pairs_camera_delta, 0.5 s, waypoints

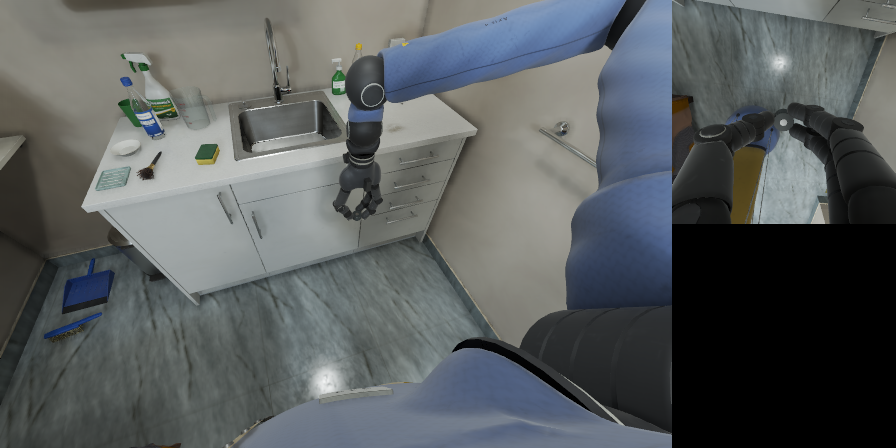R 62 -36 758, 0 65 76, 93 -29 24, 17, tips 0 -24 176, 15 13 178, -15 18 178. Base. Head -18 50. Camera 1524, 0 -64 -77

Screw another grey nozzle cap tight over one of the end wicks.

position x=+0 y=-26 z=-31 grip=-15 thumb thumb_x=+0 thumb_y=+7 thumb_z=-2 index index_x=+0 index_y=-3 index_z=-1 middle middle_x=+0 middle_y=-7 middle_z=-2 | base forward=+1 left=+0 turn_left=+0.0 | head pan=-0.1 tilt=+0.0
